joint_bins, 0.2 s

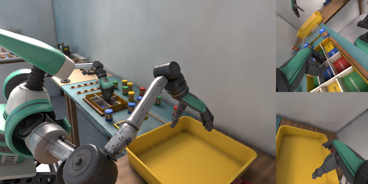R joints 141 80 -86 98 -107 95 -139, 550 -471 189, 0 0 -100, 87 -50 0, 96, tips 15 -12 123, 21 106 124, 4 106 125, -13 107 122, -28 104 102. L joints 115 64 -85 106 123 -68 -51, 524 156 31, 3 -7 -100, -3 100 -7, 8, tips 15 -35 125, 24 -58 125, 7 -58 125, -10 -42 58, -22 -41 52. Torso joints 77. Base. Camera 81 -819 541, 53 75 -39, 83 -56 4

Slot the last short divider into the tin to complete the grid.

128 128 128 128 128 128 128 255 128 128 128 128 128 128 128 128 128 128 128 128 128 128 128 128 128 128 128 128 128 128 28 128 128 128 128 128 128 128 128 128 128 128 131 129 129 131 128 128 128 128
